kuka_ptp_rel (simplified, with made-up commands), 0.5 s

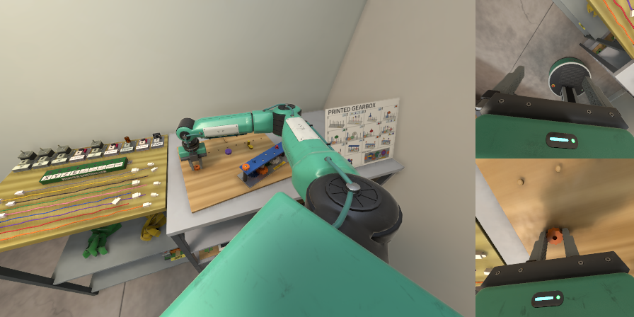R joints 76 50 -87 95 -99 83 74, 611 -292 27, 0 0 -100, -47 -88 0, 29. L joints 111 57 -97 109 104 -97 52, 534 300 267, 0 0 -100, 0 -100 0, 110. Torso joints 637. Base. Head -46 44. Camera 113 -59 581, 50 -52 -70, -72 -70 0

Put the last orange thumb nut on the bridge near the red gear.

R: PTP_REL {A1 2.01, A2 5.14, A3 1.36, A4 4.48, A5 2.01, A6 2.62, A7 -5.50}
R: GRIP(0.4)
L: PTP_REL {A1 0.06, A2 -0.01, A3 0.03, A4 0.12, A5 0.03, A6 -0.03, A7 0.13}
